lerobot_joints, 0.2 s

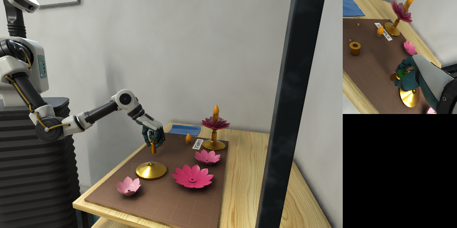R joints 24 18 94 8 -81 15, 553 -361 77, 0 0 -100, 97 -26 0, 18, tips 15 30 124, 23 63 125, 6 63 125, -10 40 59, -22 40 53. Torso joints 387. Base. Camera 414 -1097 407, 27 93 -26, 96 -28 1
{"j1.pos": 24.3, "j2.pos": 17.7, "j3.pos": 93.9, "j4.pos": 8.2, "j5.pos": -81.1, "j6.pos": 14.7, "grip.pos": 19, "thumb_x.pos": 14.9, "thumb_y.pos": 29.7, "thumb_z.pos": 124.1, "index_x.pos": 23.4, "index_y.pos": 63.0, "index_z.pos": 125.4, "middle_x.pos": 6.3, "middle_y.pos": 62.5, "middle_z.pos": 125.5, "ring_x.pos": -9.9, "ring_y.pos": 40.4, "ring_z.pos": 58.6, "little_x.pos": -21.5, "little_y.pos": 40.2, "little_z.pos": 53.2, "t1.pos": 387.5, "forward.pos": 0.0, "left.pos": 0.0, "turn_left.pos": 0.0}

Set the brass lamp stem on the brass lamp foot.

{"j1.pos": 25.3, "j2.pos": 17.9, "j3.pos": 94.9, "j4.pos": 8.5, "j5.pos": -83.1, "j6.pos": 14.8, "grip.pos": 3, "thumb_x.pos": 15.9, "thumb_y.pos": 41.2, "thumb_z.pos": 121.1, "index_x.pos": 22.8, "index_y.pos": 58.8, "index_z.pos": 124.3, "middle_x.pos": 6.3, "middle_y.pos": 57.0, "middle_z.pos": 123.5, "ring_x.pos": -10.0, "ring_y.pos": 41.0, "ring_z.pos": 57.3, "little_x.pos": -21.3, "little_y.pos": 40.7, "little_z.pos": 51.9, "t1.pos": 387.5, "forward.pos": 0.1, "left.pos": -0.2, "turn_left.pos": 0.0}
